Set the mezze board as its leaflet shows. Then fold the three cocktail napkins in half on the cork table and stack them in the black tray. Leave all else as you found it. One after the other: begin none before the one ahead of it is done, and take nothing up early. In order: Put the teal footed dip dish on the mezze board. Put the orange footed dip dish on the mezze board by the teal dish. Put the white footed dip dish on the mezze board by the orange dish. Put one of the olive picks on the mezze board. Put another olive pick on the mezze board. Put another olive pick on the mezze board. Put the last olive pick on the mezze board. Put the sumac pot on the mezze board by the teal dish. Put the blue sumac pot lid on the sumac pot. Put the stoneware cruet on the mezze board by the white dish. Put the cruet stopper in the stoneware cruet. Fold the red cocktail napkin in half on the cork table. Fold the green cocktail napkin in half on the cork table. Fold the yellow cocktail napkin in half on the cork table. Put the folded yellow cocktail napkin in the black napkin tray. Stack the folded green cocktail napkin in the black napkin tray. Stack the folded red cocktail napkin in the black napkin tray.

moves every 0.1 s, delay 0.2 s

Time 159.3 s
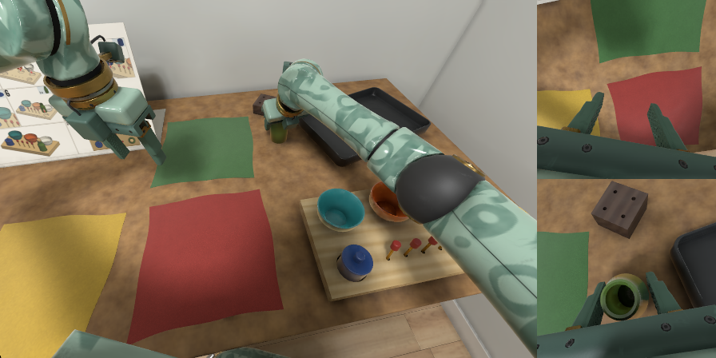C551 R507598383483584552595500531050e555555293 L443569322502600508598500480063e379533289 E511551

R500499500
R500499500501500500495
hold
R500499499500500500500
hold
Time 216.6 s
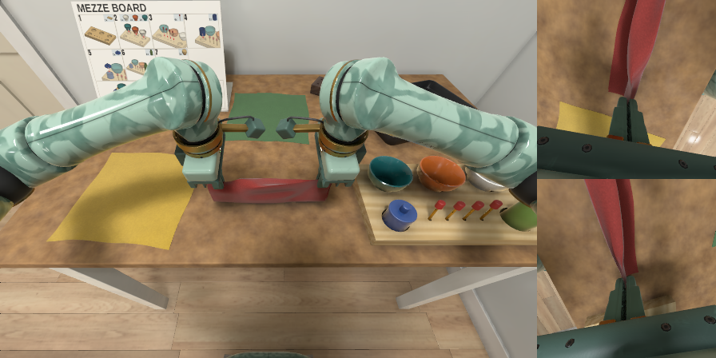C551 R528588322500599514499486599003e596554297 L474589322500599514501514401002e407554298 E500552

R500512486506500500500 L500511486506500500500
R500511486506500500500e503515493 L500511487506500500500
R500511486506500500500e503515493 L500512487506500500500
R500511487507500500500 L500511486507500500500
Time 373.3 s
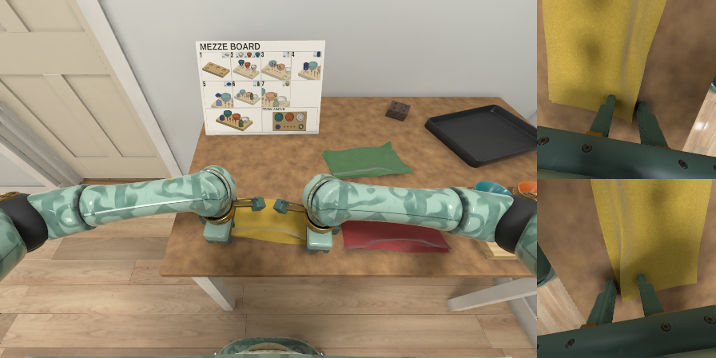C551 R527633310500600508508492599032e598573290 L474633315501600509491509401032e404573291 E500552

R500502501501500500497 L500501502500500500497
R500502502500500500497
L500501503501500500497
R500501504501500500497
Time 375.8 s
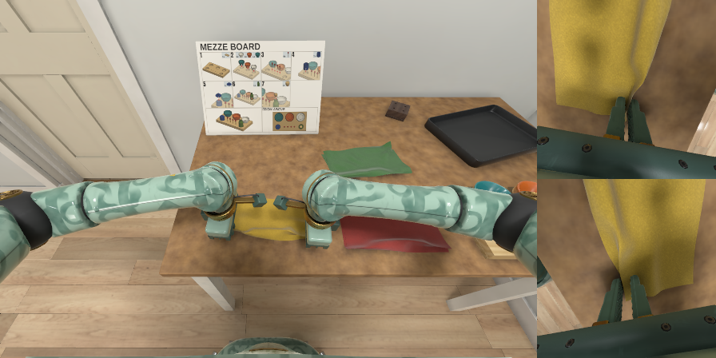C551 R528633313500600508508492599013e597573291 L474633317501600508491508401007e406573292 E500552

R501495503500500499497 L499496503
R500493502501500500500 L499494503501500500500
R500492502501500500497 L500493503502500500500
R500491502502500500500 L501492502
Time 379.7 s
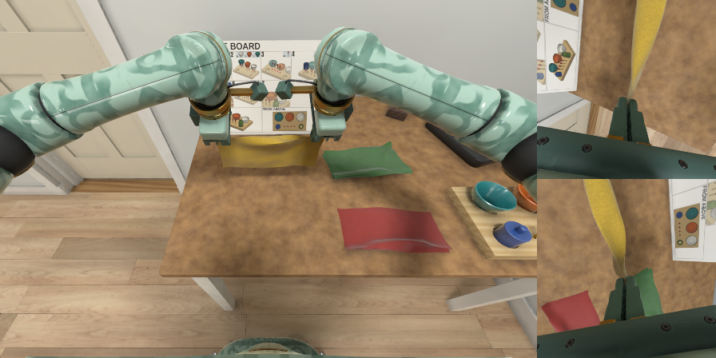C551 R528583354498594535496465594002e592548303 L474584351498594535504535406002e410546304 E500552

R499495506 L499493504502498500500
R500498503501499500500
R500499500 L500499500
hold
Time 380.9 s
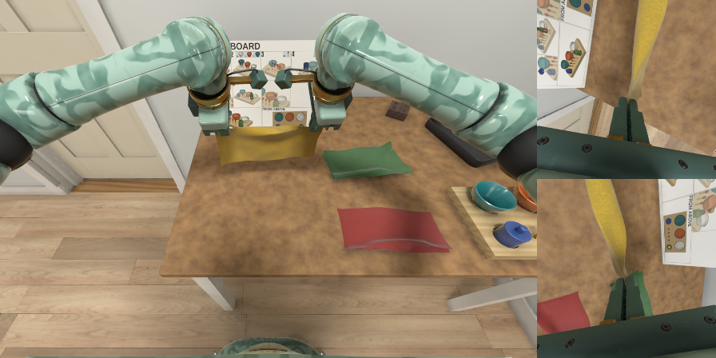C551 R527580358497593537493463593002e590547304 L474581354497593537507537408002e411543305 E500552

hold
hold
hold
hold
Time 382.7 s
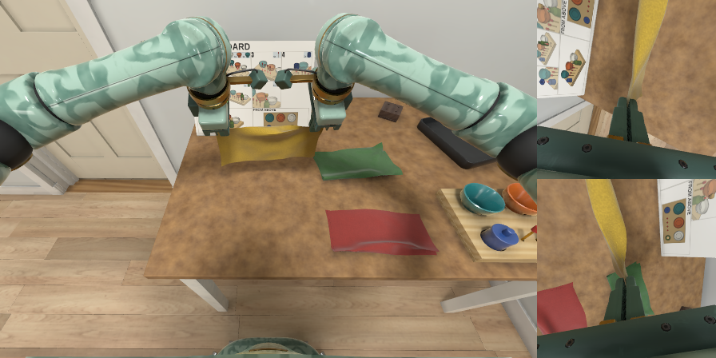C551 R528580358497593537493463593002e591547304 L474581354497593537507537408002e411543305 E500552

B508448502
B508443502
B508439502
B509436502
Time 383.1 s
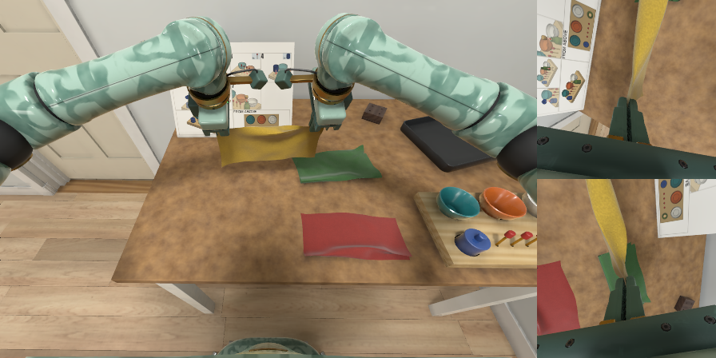C551 R528580358497593537493463593002e591547304 L474581354497593537507537408002e411543305 E500552

B510433502
B510430502
B510429503
B510427503
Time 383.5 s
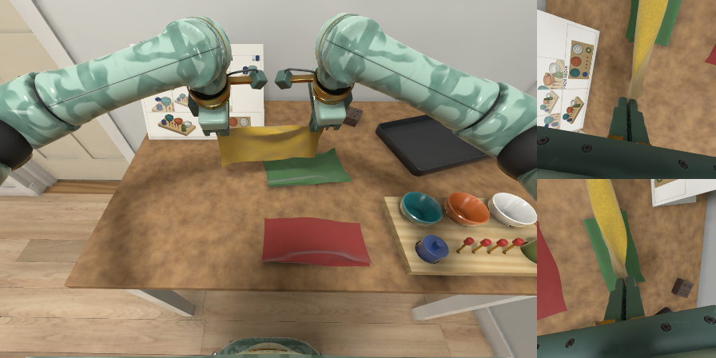C551 R528580358497593537493463592002e591547304 L474581354497593537507537408002e411543305 E500552

B511427503
B511426502
B510427502
B510428502
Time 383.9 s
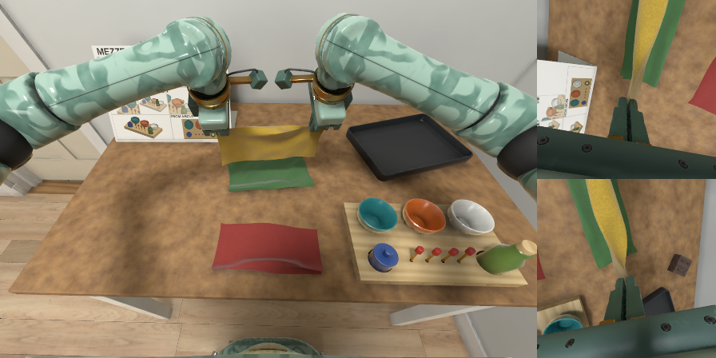C551 R528580358497593537493463592002e591547304 L474581354497593537507537408002e411543305 E500552

B510429503
B510431503
B509434502
B509437502
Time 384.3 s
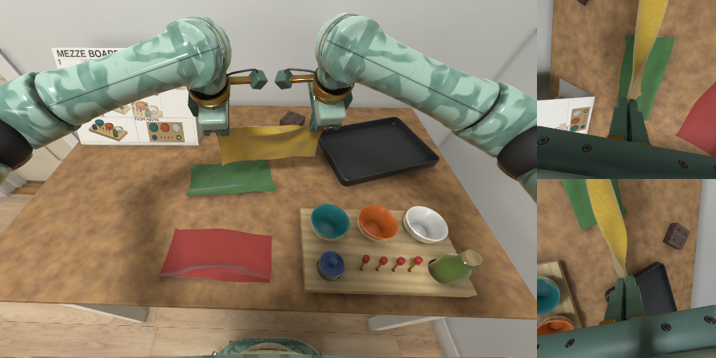C551 R527580358497593537493463592002e590547304 L474581354497593537507537408002e411543305 E500552

B509441502
B508445502
B507450502
B506455502
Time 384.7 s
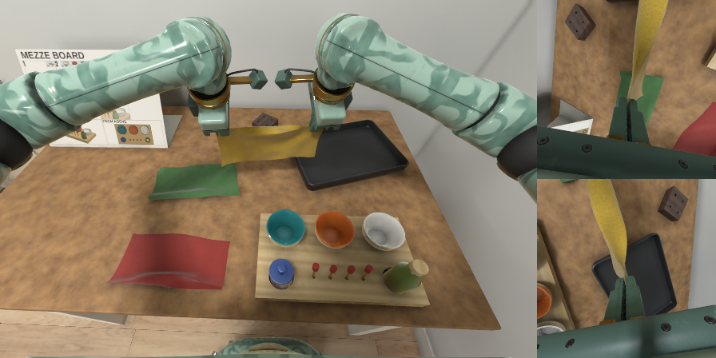C551 R527580358497593537493463592002e590547304 L474581354497593537507537408002e411543305 E500552

B506460501
B505465501
B504472501
B503478501
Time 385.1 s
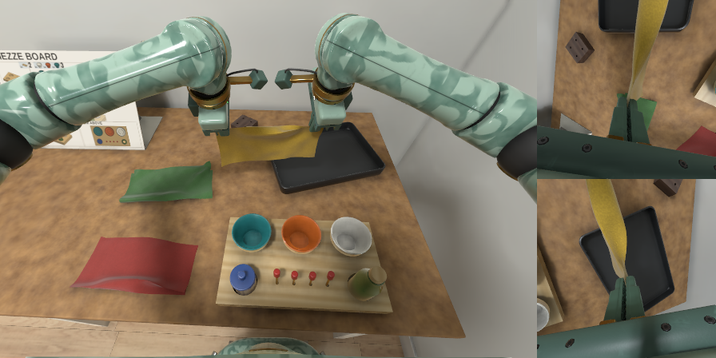C551 R527580358497593537493463593002e590547304 L474581354497593537507537408002e411543305 E500552

B502484500
B501490500
hold
hold
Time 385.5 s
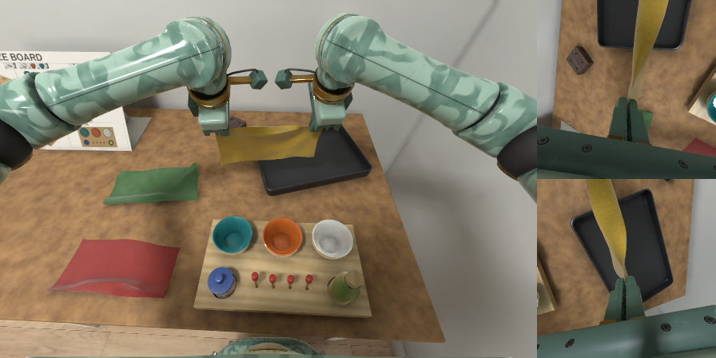C551 R527580358497593537493463593002e590547304 L474581354497593537507537407002e411543305 E500552

hold
hold
hold
hold
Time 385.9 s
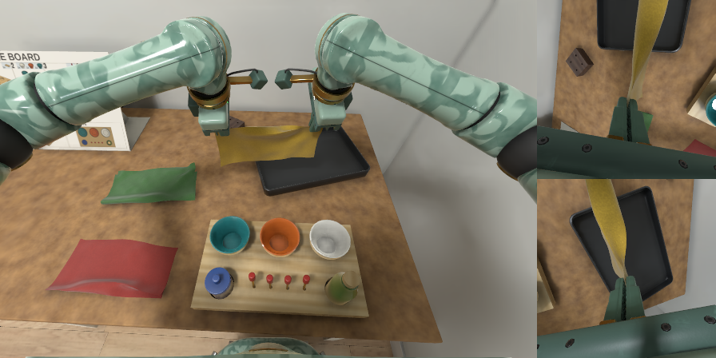C551 R528580358497593537493463593002e591547304 L474581354497593537507537408002e411543305 E500552

hold
hold
hold
R501500501 L501500501
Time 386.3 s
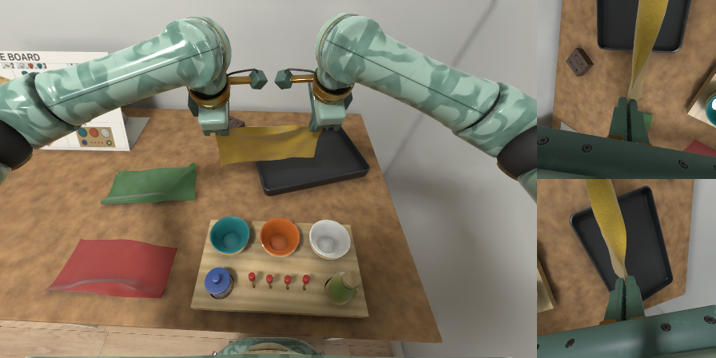C551 R528580358497593537493463593002e591547304 L474581354497593537507537408002e411543305 E500552

R502500503 L502500503
R504500506501499500500 L504500505501499500500
R506501509502499500500 L506501507502499500500
R508502513502499500500 L508502509502498500500
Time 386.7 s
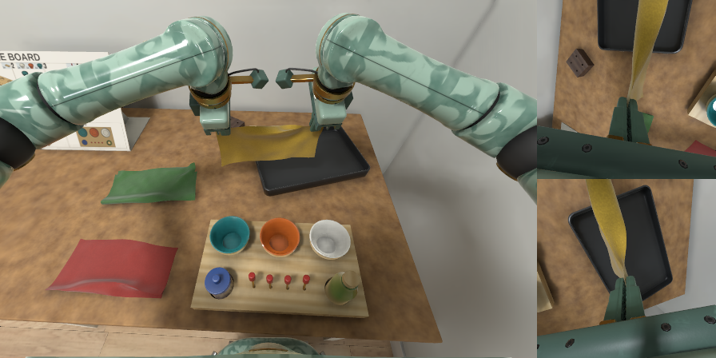C551 R528581359497593537493463592002e590547304 L474581355497593537507538408002e412543305 E500552

R509502515503498501500 L510502512503498501500
R510502518503498501500 L512502515503498501500
R512502520503498500500 L513502516503498500500
R512502521504497500500 L513502517504498500500
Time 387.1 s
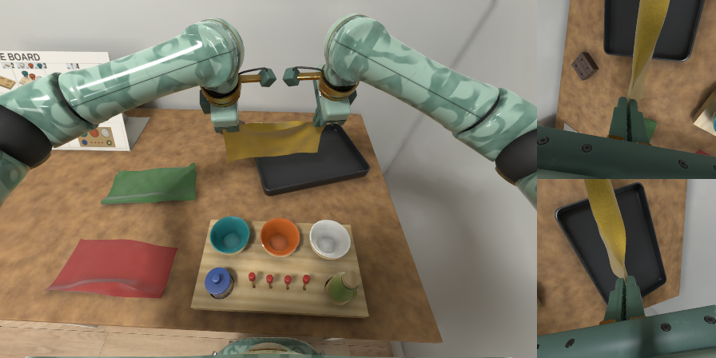C551 R531582365496591540491460591002e591549303 L478582360495591540509541409002e416544306 E500552

R512502521504497501500 L513503517504498500500
R512503521504498501500 L514503517504497500500
R512502521504498501500 L514502517504497500500
R512502521504498500500 L513502517504498501500
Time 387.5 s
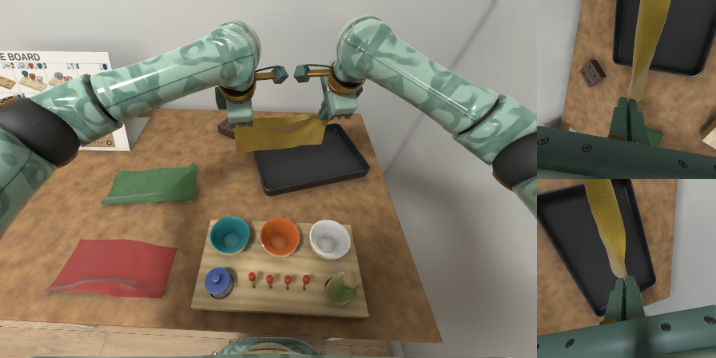C551 R537583374493590544488456589002e592552302 L484583367493590544512544411002e424545308 E500552

R512502521503498500500 L513502516504498501500
R512503520503497500500 L514503516504498500500
R512503520504497501500 L514503517503498500500
R512502521504498501500 L513503517503497500500
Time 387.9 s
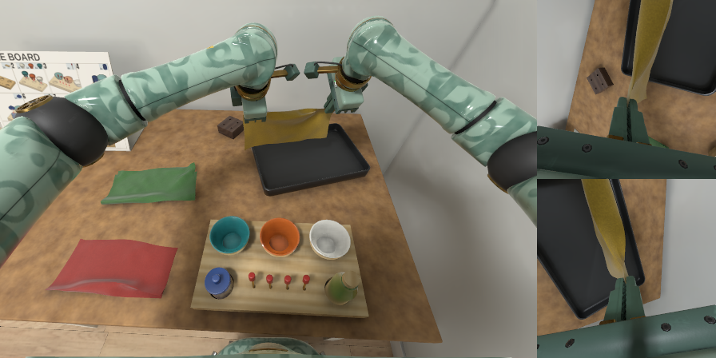C551 R542584383492588547486452587002e591553302 L489584374491587548514549414002e433546310 E500552

R512502521504498500500 L513502517504497500500
R512502521504497500500 L513503517505497500500
R511503521504497501500 L512505518505497501500
R510505521504498501500 L510507517505498501500
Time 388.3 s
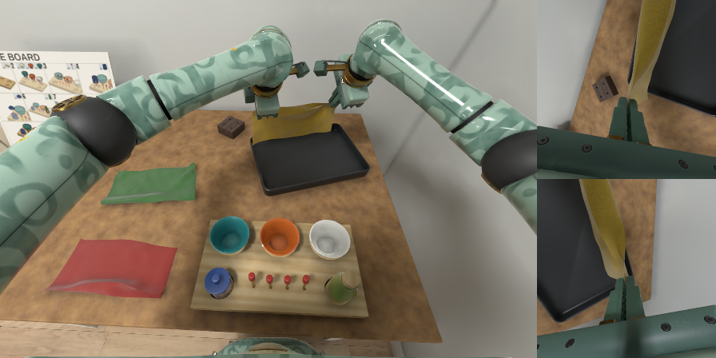C551 R547586392489585551483448583002e590554303 L495586382489585552518553417002e443546310 E500552

R508509520504499500500 L508509517
R506512519504500500500 L505512516503500500500
R504514517504500501500 L504514515503500500500
R503514515504500501500 L502514513504501501500
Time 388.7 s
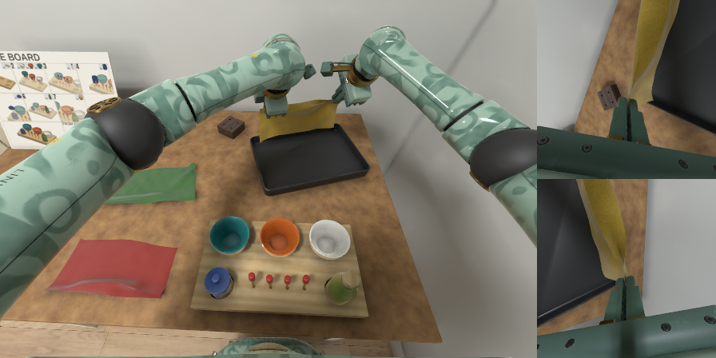C551 R551589401487583555481443580002e586554304 L499590389486582555519557420002e453546309 E500552

R501513512 L502513511
R500511510502500500500 L501511509502500500500
R500509507502500500500 L501508507502500500500
R501506505 L500505505502500500500
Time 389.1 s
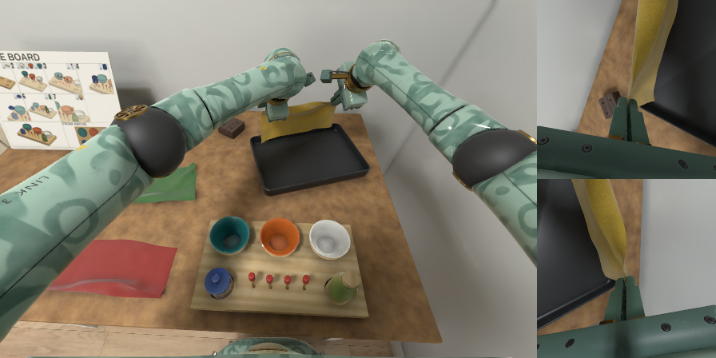C551 R552595407486580558481440578002e581555305 L500596395486580558518560422002e461547307 E500552

R500503503501500500500 L500503503
hold
R500500500
hold
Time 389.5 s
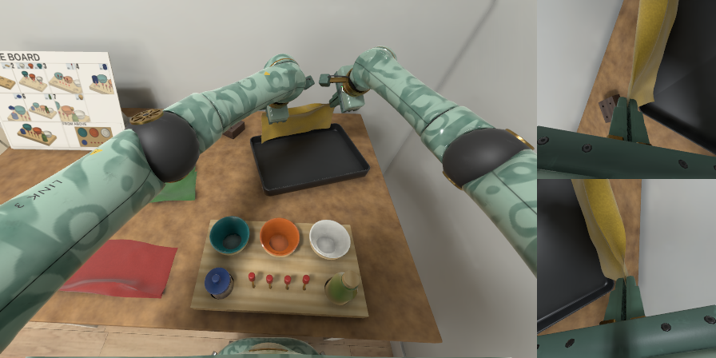C551 R552598409486579560481439577002e578555306 L500598397486579560518561423002e466548305 E500552

hold
hold
hold
R499499499
R499498499
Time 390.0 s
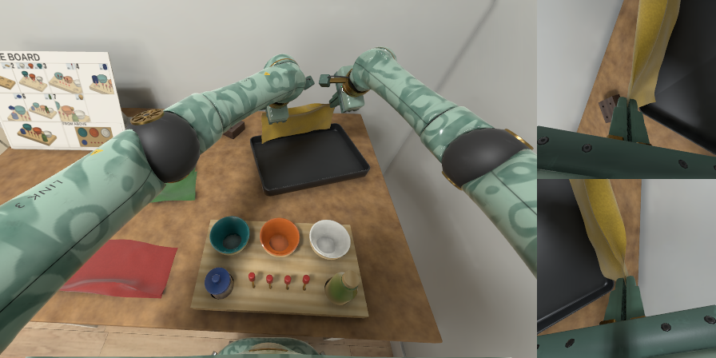C551 R552598409486579560481439577002e577555306 L500598397486579560518561423002e466548305 E500552

hold
R500499499
hold
hold
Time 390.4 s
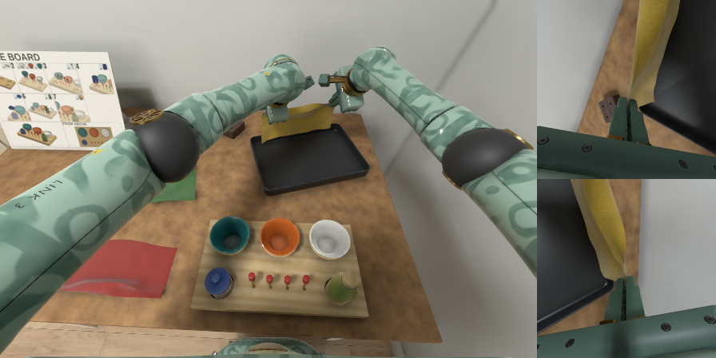C551 R552598409486579560481439577002e577555306 L500598397486579560518561423002e466548305 E500552

R500501498 L500501498
R501502497 L501502497
R501505495 L501505495
R501507492499500500500 L501506492499500500500
R502509489 L502509489
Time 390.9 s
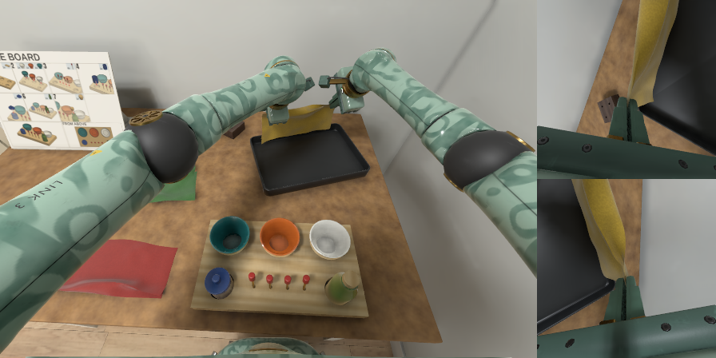C551 R552599408486579560481439577002e578556306 L500599396486579560518561423002e465548305 E500552

R503509487498500500500 L503510487498500499500
R504510484498500500500 L503510485
R504510483498500500500 L504510483498500500500
R503511482498500500500 L503510482498500500500
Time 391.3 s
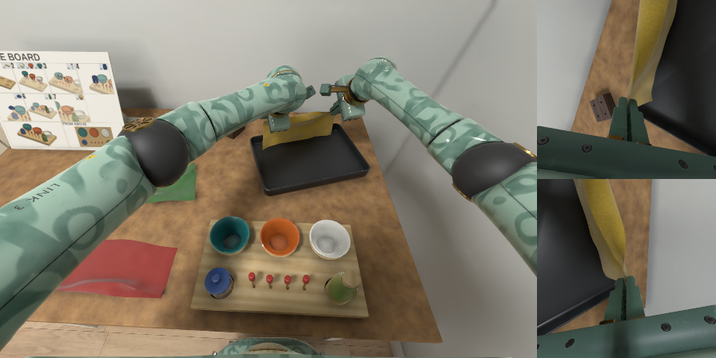C551 R553602404486580558482440578002e582559304 L501603392486580558518560422002e461551306 E500552

R504510483498500499500 L504510482498500499500
R504511483498500499500 L503510483498500499500
R503511483498500500500 L504510483497500500500
R504511483497500500500 L504511483497500500500e496505500
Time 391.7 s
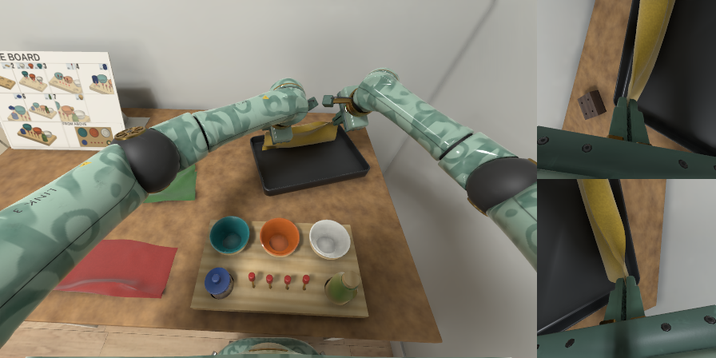C551 R555607397487582556481442580002e589563300 L503607385487582556519558421002e456555306 E500552

R504511483 L504511484498500499500e495504500
R503512484498499500500 L503512484498500499500
R503512484498499499500 L503513484
R503513485498500499500 L503514484498500500500
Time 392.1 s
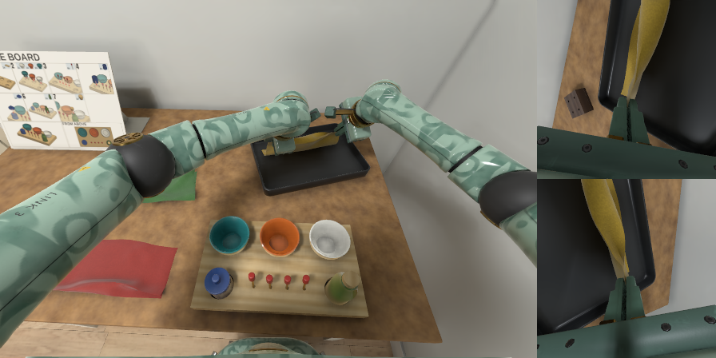C551 R556612390487583554481445581002e594567296 L504612378488584554519555419002e454558306 E500552

R504514486498500500500 L503513486498499500500
R503514486498500500500 L504513486498499500500
R503513485498500500500 L504514485498500500500
R503514485 L503513486498500499500
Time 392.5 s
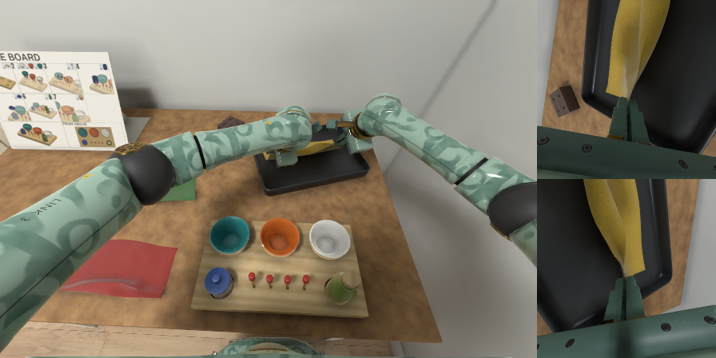C551 R558618384488585551480448583002e598569292 L506618372487585551520553417002e453562305 E500552

R503514486499500500500 L503513486
R503513487 L503513487
R503512488499500500500 L503512487499501500500
R502511489 L502510489
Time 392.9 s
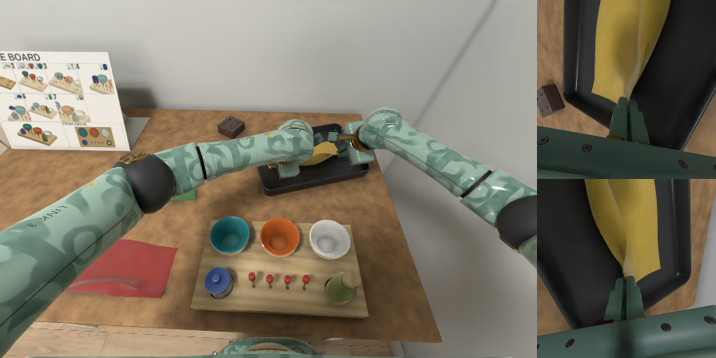C551 R559624378488586550480449584002e601572289 L507624366488586549520551416002e452565304 E500552

R502508491 L501508491
R501505493 L501506494
R501503496 L501504496
R500501498
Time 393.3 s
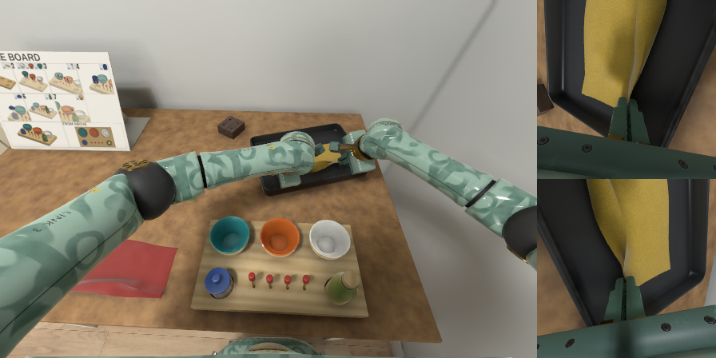C551 R560628374488586549480450584002e603574286 L508629362488586549519550416002e452568303 E500552

hold
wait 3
R500499499499500499529 L500499499499499500530
R500499499498500499500 L500498498498499499500
R500498498496500499500 L500497497497500499500
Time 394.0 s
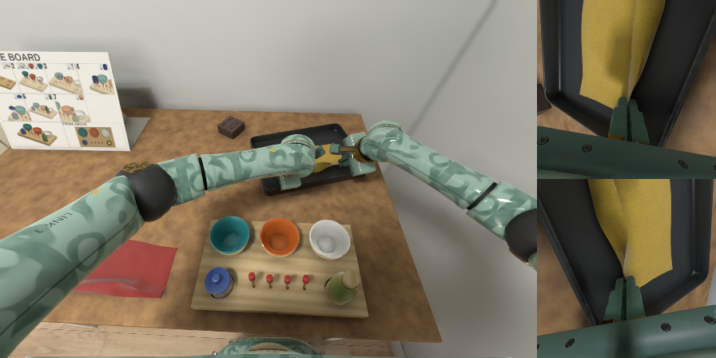C551 R560629374488586549480450584002e604574285 L508629362488586549519550416002e452569302 E500552

R501498496495500499500 L500497497496501499500
R501496496495500499500 L501497497495500499500
R501496497496500499500 L501497497495500499500
R501496498496500499500 L501497497496500499500
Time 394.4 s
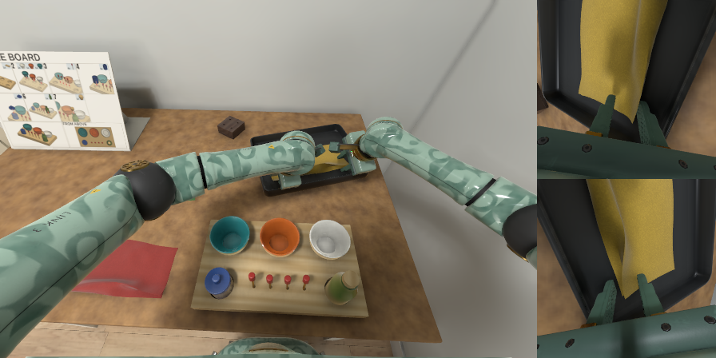C551 R560628373489589545479454586031e603573286 L508628361489589545520546414032e451568302 E500552

R500497498 L500497497497500499500
R500496498 L500495498
R500493497499500500500 L500493498
R501487497 L501487497499500500500
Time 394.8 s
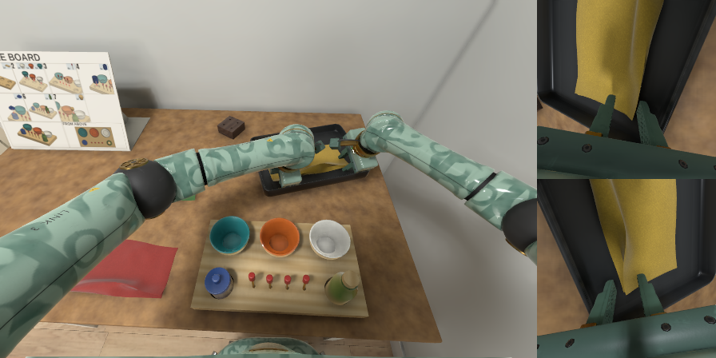C551 R561627372490591540479459589031e603572288 L509627360490591540521541411032e452568303 E500552

R501482496499500499500 L500482496
R501477495498500499500 L501477495499500500500
R501476495 L501476495499500500500
R501476496 L501477496498500500500e497487506
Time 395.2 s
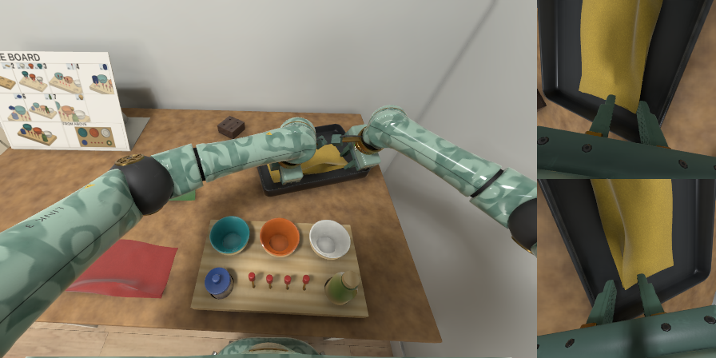C551 R561622371491592539479460589031e604570288 L509623359491592539521540411032e451566304 E500552

R501479497499500500500 L501480496
R501485497 L500485497
R500490498 L500490498
L500495499
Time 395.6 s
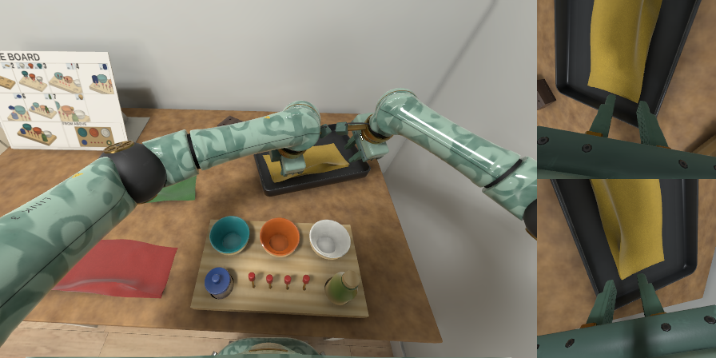C551 R561613369491592537479462590031e606566288 L509613357491592537521538410032e449561306 E500552

R500498500
hold
hold
hold
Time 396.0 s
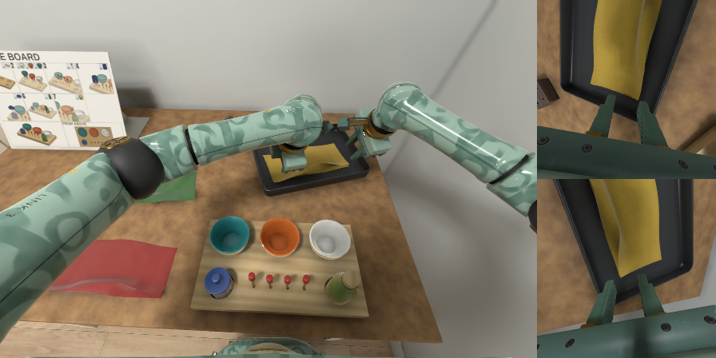C551 R561610368491593537479462590031e607564289 L509610356491593537521538410032e449560306 E500552

B500505500
B499514500
L498499499500500499500 B499524500
L497499499 B499534500
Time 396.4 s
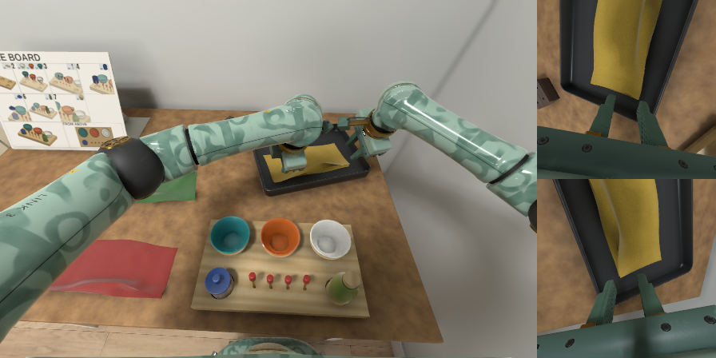C551 R561610368491593537479462590031e607564289 L509610356490593537521538410032e449560306 E500552

B499543500
B498551500
R499499499 B498557500
B498562499
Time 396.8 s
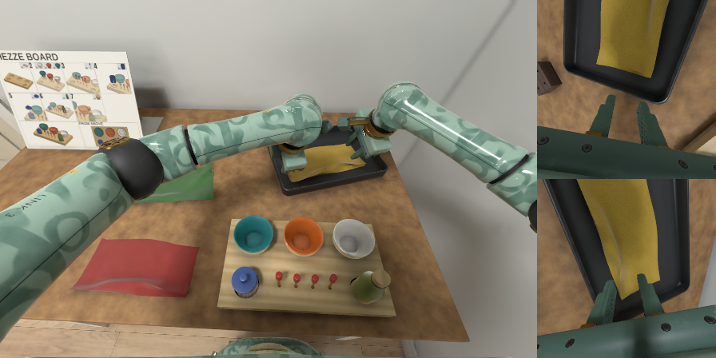C551 R561610368491593537479462590031e609564289 L509611356491593537521538410032e451560306 E500552

B497565499
B497567500
B497567500
B498565500
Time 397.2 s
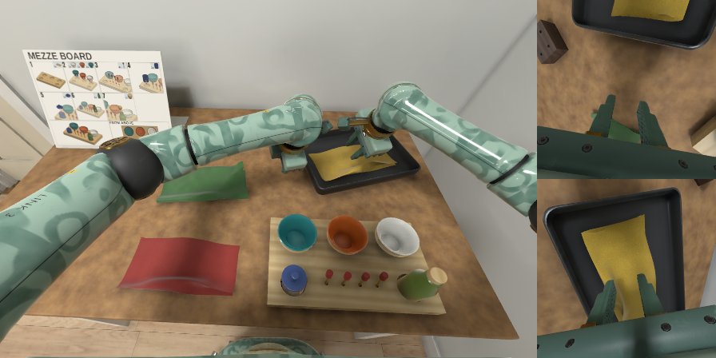C551 R561610368491593537479462590031e610564289 L509611356491593537521538410032e452560306 E500552

B498561500
B498557500
B498551500
B498543500
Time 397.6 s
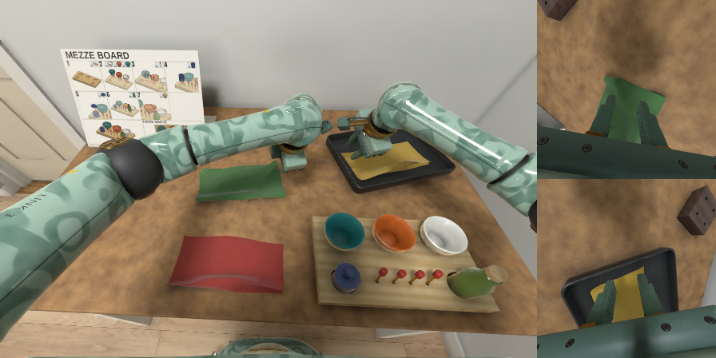C551 R562610368491593537479462590031e610564289 L509610356491593537521538410032e452560306 E500552

B499535500
B499525500
B500515500
hold
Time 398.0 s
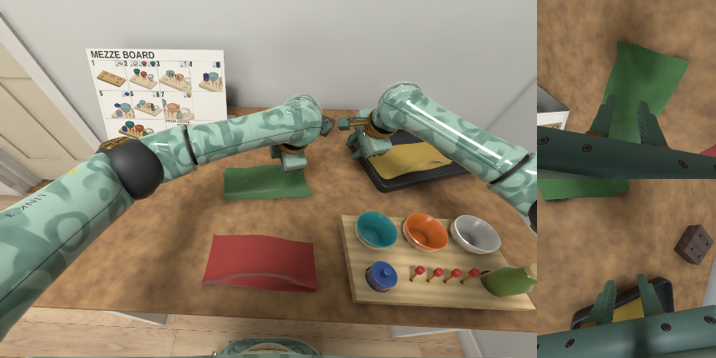C551 R562610368491593537478462590031e609564289 L510610356492593537521538410032e450560306 E500552

hold
hold
hold
hold
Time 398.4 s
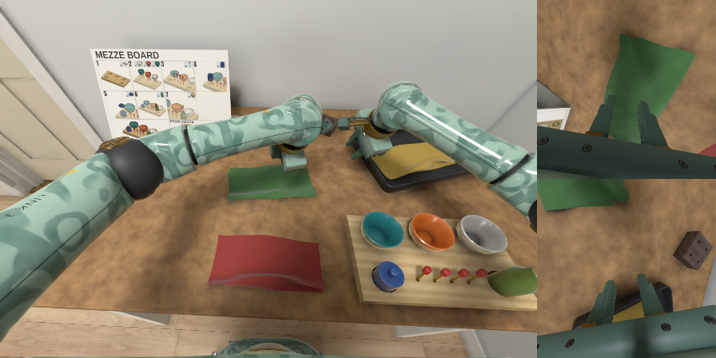C551 R561610368491593537479462590031e607564289 L509610356491593537521538410032e448560306 E500552

R497500498 L497500498
R495501496499501500500 L494501497499501500500
R490502492498502499500 L489502495498502500500
R485503489497502499500 L485503494497502499500
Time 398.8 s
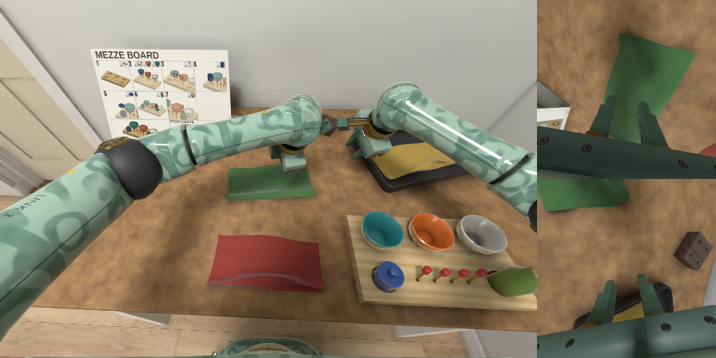C551 R561610368491593537479462590031e607564289 L509611356491593537521538410032e448560306 E500552

R481504486496502499500 L480505492496502499500
R478505484495503500500 L476506491495503499500
R476505483495504499500 L474506490494504499500
R476506483495504499500 L474506490494504499500
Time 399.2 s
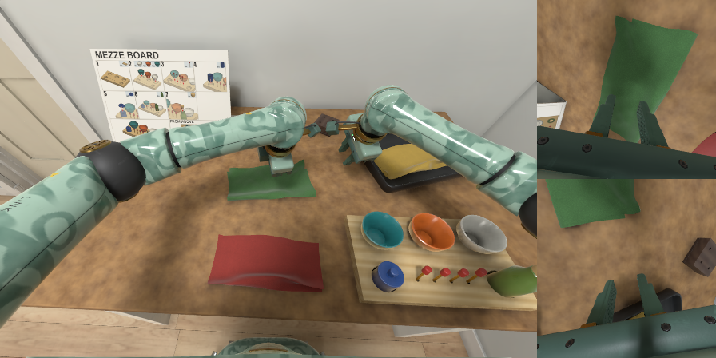C551 R554612363493594532481467593031e605565290 L502612353493594533518533407032e441561306 E500552

R476506482494503499500 L474506489494503499500
R476506482494503499500 L474506489495503500500
R476506482495504499500 L474506490495504500500
R476506483495504499500 L474506490494504499500
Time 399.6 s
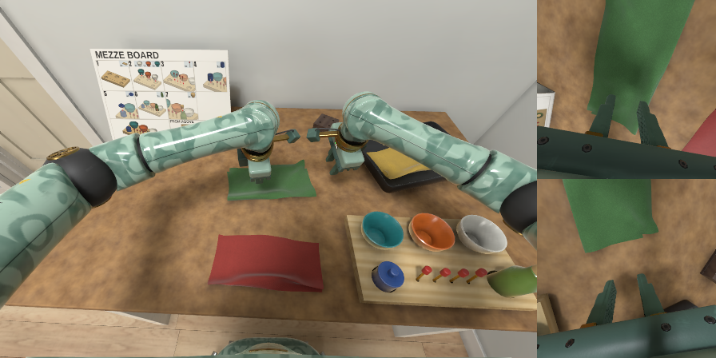C551 R544615356496597525486475596031e600566293 L491615349496597525514525404032e429563305 E500552

R477508484495503499500 L476508491494503499500
R478510486495503499500 L478511491495502500500
R482513489495502500500 L482513493496502500500
R487513493496501500500 L487512495496502500500
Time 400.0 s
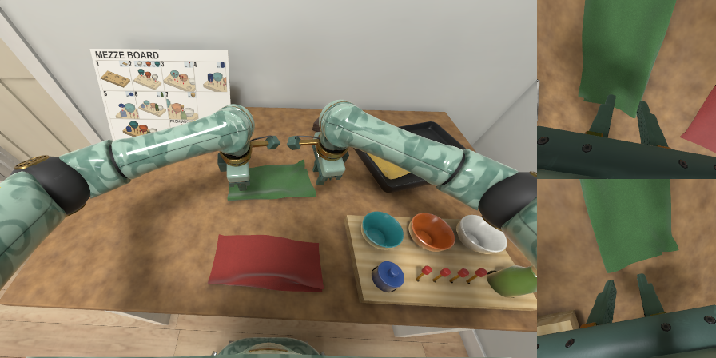C551 R534618349499598518491482598031e594567296 L480618345498598517509517402032e419565302 E500552

R491510496497501500500 L492510496497501500500
R494506498498501500500 L495506497498500500500
R497503498 L497503499
hold
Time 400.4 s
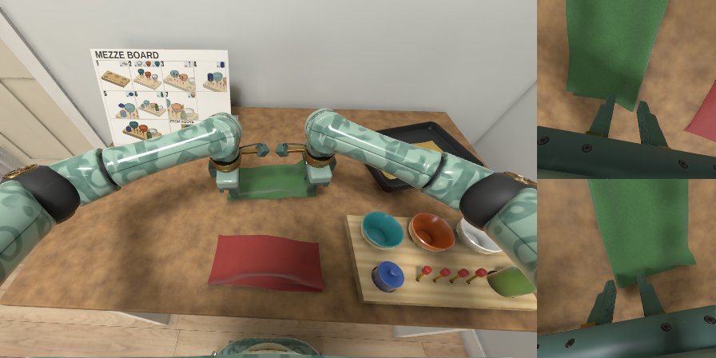C551 R529623347499599513493487599031e588569297 L475623343499599513507513401032e415567299 E500552

hold
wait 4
R501500500
hold
hold
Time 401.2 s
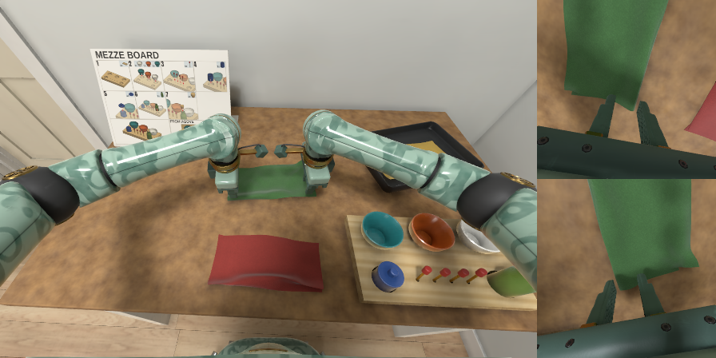C551 R529623347499599512493488599031e588569297 L475624343499599512507512401032e414567299 E500552

hold
R500500499500500500506 L500501499500500500505
R500502499 L500502498
R501504498 L500504497
R501506498 L500506496
